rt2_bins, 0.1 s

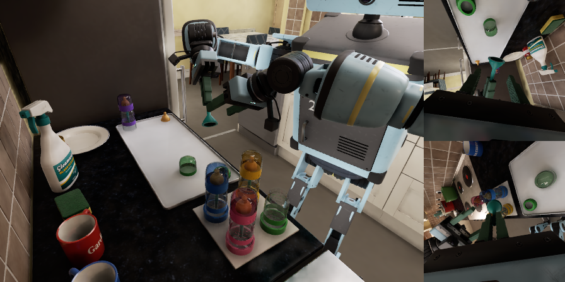R 432 -250 261, 42 58 -70, -27 -66 -70, 9. L 447 -181 260, 7 -79 -60, 90 -21 37, 58. Base. Camera 881 215 516, -61 -60 -52, -71 71 1

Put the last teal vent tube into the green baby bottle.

0 128 128 128 128 128 128 237 130 127 123 128 128 128 121 128 128 128
